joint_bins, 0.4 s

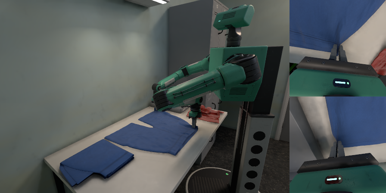R joints 61 56 -85 98 -110 73 -108, 553 -336 33, 1 0 -100, 46 89 0, 4. L joints 69 4 -117 122 55 -79 99, 245 -41 26, 1 -1 -100, -45 -89 0, 8. Torso joints 710. Base. Camera 386 1029 572, 19 -94 -29, -98 -19 -4

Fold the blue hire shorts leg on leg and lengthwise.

141 128 135 137 137 146 133 0 136 133 137 140 138 122 129 10 128 128 128 128
